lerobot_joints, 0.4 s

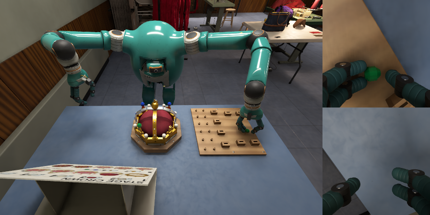R joints 111 81 -68 104 104 -97 71, 495 -270 972, -1 0 -100, 94 -34 -1, 40, tips 0 -29 145, 12 28 146, -12 28 146. L joints 101 99 -92 96 -94 69 84, 500 527 832, 11 24 -97, 48 84 26, 23, tips 0 20 146, 12 -20 146, -12 -19 146. Torso joints 393. Base. Camera 988 157 1421, -71 -10 -70, -12 99 -2
{"right_j1.pos": 110.6, "right_j2.pos": 80.6, "right_j3.pos": -67.6, "right_j4.pos": 104.1, "right_j5.pos": 103.8, "right_j6.pos": -97.5, "right_j7.pos": 70.5, "right_grip.pos": 31, "right_thumb_x.pos": 0.0, "right_thumb_y.pos": -29.0, "right_thumb_z.pos": 145.2, "right_index_x.pos": 11.5, "right_index_y.pos": 27.6, "right_index_z.pos": 146.1, "right_middle_x.pos": -11.5, "right_middle_y.pos": 27.7, "right_middle_z.pos": 146.1, "left_j1.pos": 101.3, "left_j2.pos": 98.5, "left_j3.pos": -92.2, "left_j4.pos": 96.3, "left_j5.pos": -94.4, "left_j6.pos": 68.9, "left_j7.pos": 84.2, "left_grip.pos": 18, "left_thumb_x.pos": 0.0, "left_thumb_y.pos": 20.1, "left_thumb_z.pos": 145.6, "left_index_x.pos": 11.5, "left_index_y.pos": -20.1, "left_index_z.pos": 146.5, "left_middle_x.pos": -11.5, "left_middle_y.pos": -18.9, "left_middle_z.pos": 146.3, "t1.pos": 392.9, "forward.pos": 0.0, "left.pos": 0.0, "turn_left.pos": 0.0}

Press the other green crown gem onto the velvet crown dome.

{"right_j1.pos": 110.6, "right_j2.pos": 80.6, "right_j3.pos": -67.6, "right_j4.pos": 104.1, "right_j5.pos": 103.8, "right_j6.pos": -97.5, "right_j7.pos": 70.5, "right_grip.pos": 31, "right_thumb_x.pos": 0.0, "right_thumb_y.pos": -29.1, "right_thumb_z.pos": 145.1, "right_index_x.pos": 11.5, "right_index_y.pos": 27.7, "right_index_z.pos": 146.1, "right_middle_x.pos": -11.5, "right_middle_y.pos": 27.9, "right_middle_z.pos": 146.0, "left_j1.pos": 101.7, "left_j2.pos": 98.7, "left_j3.pos": -91.9, "left_j4.pos": 96.6, "left_j5.pos": -94.3, "left_j6.pos": 69.5, "left_j7.pos": 84.2, "left_grip.pos": 21, "left_thumb_x.pos": 0.0, "left_thumb_y.pos": 22.2, "left_thumb_z.pos": 145.5, "left_index_x.pos": 11.5, "left_index_y.pos": -21.2, "left_index_z.pos": 146.6, "left_middle_x.pos": -11.5, "left_middle_y.pos": -21.8, "left_middle_z.pos": 146.3, "t1.pos": 392.9, "forward.pos": 0.0, "left.pos": 0.0, "turn_left.pos": 0.0}
